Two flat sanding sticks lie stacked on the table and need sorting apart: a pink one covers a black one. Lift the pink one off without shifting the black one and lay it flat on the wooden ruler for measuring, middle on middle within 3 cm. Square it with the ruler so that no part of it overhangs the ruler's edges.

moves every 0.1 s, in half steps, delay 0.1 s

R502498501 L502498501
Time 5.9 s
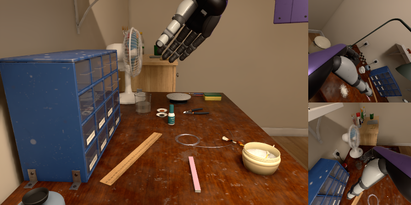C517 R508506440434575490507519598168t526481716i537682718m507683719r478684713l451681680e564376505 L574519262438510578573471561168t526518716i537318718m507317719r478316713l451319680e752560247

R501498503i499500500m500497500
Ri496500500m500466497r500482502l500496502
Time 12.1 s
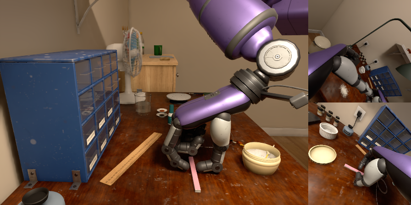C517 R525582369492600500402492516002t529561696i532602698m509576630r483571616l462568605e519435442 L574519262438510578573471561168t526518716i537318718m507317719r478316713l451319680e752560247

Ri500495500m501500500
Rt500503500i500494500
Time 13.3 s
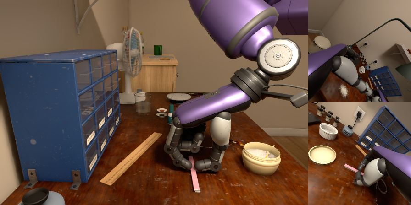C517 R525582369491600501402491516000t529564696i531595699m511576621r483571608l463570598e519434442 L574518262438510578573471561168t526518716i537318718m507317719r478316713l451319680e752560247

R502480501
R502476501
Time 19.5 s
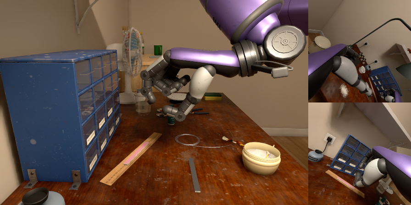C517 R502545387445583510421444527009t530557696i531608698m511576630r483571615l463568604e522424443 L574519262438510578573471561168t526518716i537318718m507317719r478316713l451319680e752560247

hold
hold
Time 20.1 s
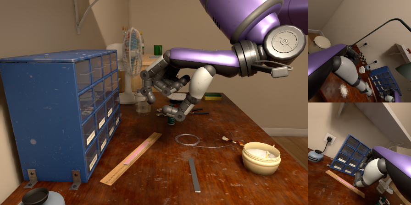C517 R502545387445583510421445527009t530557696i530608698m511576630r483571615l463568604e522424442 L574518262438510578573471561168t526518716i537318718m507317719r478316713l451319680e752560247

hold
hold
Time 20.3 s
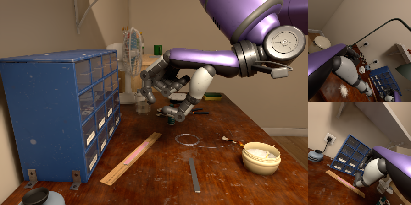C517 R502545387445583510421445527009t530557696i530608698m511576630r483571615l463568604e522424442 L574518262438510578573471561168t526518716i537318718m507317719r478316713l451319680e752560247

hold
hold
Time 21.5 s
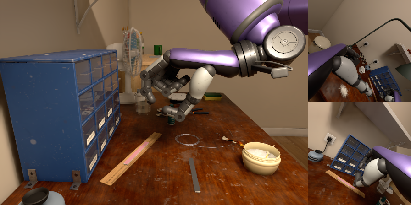C517 R502545387445583510421445527009t530557696i531608698m510576630r483571615l463568604e522424442 L574518262438510578573471561168t526518716i537318718m507317719r478316713l451319680e752560247

hold
hold
hold
hold
Ri499500500
hold
Rm501500500
Rm500500501
hold
hold
Rm500501500
hold
hold
Ri500499500
hold
hold
hold
hold
hold
hold
hold
hold
Rm499500500
hold
hold
hold
hold
Ri501500500
hold
hold
hold
hold
hold
hold
hold
hold
hold
hold
hold
Ri499500500
Rm501500500
hold
Ri499500500
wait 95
done
